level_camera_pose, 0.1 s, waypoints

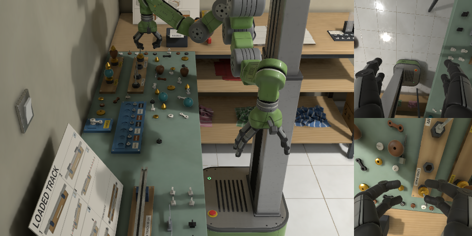R -151 910 1996, -1 100 0, -98 -1 -18, 44, tips 18 -30 130, 18 30 131, -18 30 130, -18 -30 130. L 252 806 1037, 0 100 0, -100 0 -7, 126, tips 18 74 147, 18 -74 147, -18 -74 147, -18 74 147. Base. Camera 1016, 0 56 83, 100 1 0
R462728749499600500402499482044t500500500i500500500m500500500r500500500 L563702509500600500400500493126t500500500i500500500m500500500r500500500 B500500500

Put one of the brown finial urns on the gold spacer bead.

R476734732501600499402501482043
